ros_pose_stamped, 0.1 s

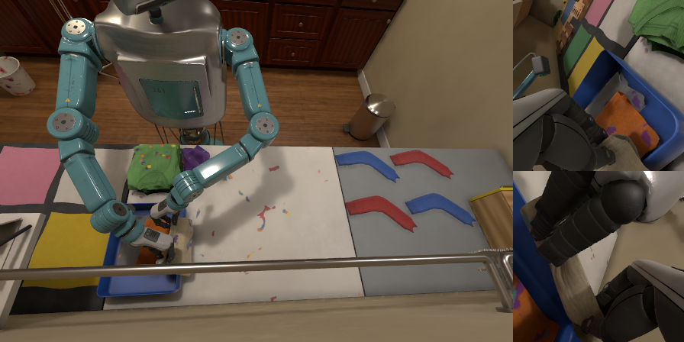R 695 8 105, 49 1 -87, 7 100 5, 0, tips 16 36 124, 21 53 126, 5 48 126. L 582 11 103, 29 8 -95, -12 99 5, 0, tips 14 -35 125, 21 -48 125, 5 -49 127. Base. Camera 783 229 905, -44 10 -89, 4 100 9
right_pose: {position: {x: 0.6951, y: 0.0085, z: 0.1047}, orientation: {x: 0.043, y: 0.967, z: 0.016, w: 0.251}}
right_gripper: {position: 0.0000}
right_thumb: {thumb_x: 0.0162, thumb_y: 0.0359, thumb_z: 0.1242}
right_index: {index_x: 0.0205, index_y: 0.0528, index_z: 0.1256}
right_middle: {middle_x: 0.0046, middle_y: 0.0481, middle_z: 0.1259}
left_pose: {position: {x: 0.5820, y: 0.0113, z: 0.1033}, orientation: {x: -0.054, y: 0.987, z: 0.034, w: 0.147}}
left_gripper: {position: 0.0000}
left_thumb: {thumb_x: 0.0144, thumb_y: -0.0345, thumb_z: 0.1248}
left_index: {index_x: 0.0209, index_y: -0.0482, index_z: 0.1250}
left_middle: {middle_x: 0.0050, middle_y: -0.0492, middle_z: 0.1265}
base: {forward: 0.0000, left: 0.0000, turn_left: 0.000}

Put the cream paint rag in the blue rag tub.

right_pose: {position: {x: 0.6956, y: 0.0085, z: 0.1044}, orientation: {x: 0.043, y: 0.967, z: 0.016, w: 0.251}}
right_thumb: {thumb_x: 0.0193, thumb_y: 0.0701, thumb_z: 0.1069}
right_index: {index_x: 0.0192, index_y: 0.0293, index_z: 0.1136}
right_middle: {middle_x: 0.0055, middle_y: 0.0356, middle_z: 0.1181}
left_pose: {position: {x: 0.5815, y: 0.0107, z: 0.1030}, orientation: {x: -0.054, y: 0.987, z: 0.034, w: 0.147}}
left_gripper: {position: 0.0001}
left_thumb: {thumb_x: 0.0192, thumb_y: -0.0713, thumb_z: 0.1072}
left_index: {index_x: 0.0182, index_y: -0.0249, index_z: 0.1127}
left_middle: {middle_x: 0.0050, middle_y: -0.0349, middle_z: 0.1180}
base: {forward: 0.0000, left: -0.0036, turn_left: 0.000}
